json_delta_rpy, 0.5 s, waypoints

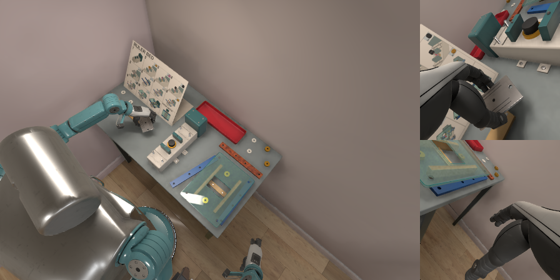R 224 -535 72, 0 0 -100, 100 0 0, 96, tips 15 -12 123, 21 106 124, 4 106 125. L 507 182 84, 0 1 -100, -80 60 0, 53, tips 15 -13 125, 24 -81 125, 7 -81 125. Base. Camera 111 -334 1120, 41 16 -90, 49 -87 7

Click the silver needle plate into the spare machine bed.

{"right": {"position": {"x": 0.1, "y": -0.2, "z": 0.1}}, "left": {"position": {"x": -15.4, "y": -93.0, "z": 45.3}, "rotation": {"roll": -0.4, "pitch": 0.3, "yaw": -34.5}, "grip": 0.40, "thumb": {"thumb_x": 0.8, "thumb_y": -16.5, "thumb_z": -2.1}, "index": {"index_x": -0.7, "index_y": 8.6, "index_z": -0.8}, "middle": {"middle_x": -0.2, "middle_y": 8.7, "middle_z": -1.8}}, "base": {"forward": 0.0, "left": 0.2, "turn_left": 0.0}}
